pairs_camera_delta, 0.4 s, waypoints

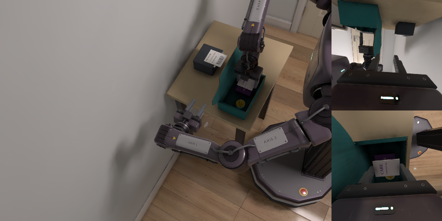R 373 -131 1409, 17 44 88, 84 40 -36, 73. L 142 -27 1318, 53 -72 45, -84 -40 35, 40. Base. Camera 2184, -16 -44 -88

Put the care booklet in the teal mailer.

R: position x=+3 y=+17 z=+42 rotation rx=-0.3 ry=+0.0 rz=+0.0 grip=-3 | L: position x=+0 y=+0 z=+0 rotation rx=-0.1 ry=+0.0 rz=+0.0 | base forward=+0 left=+0 turn_left=+0.0
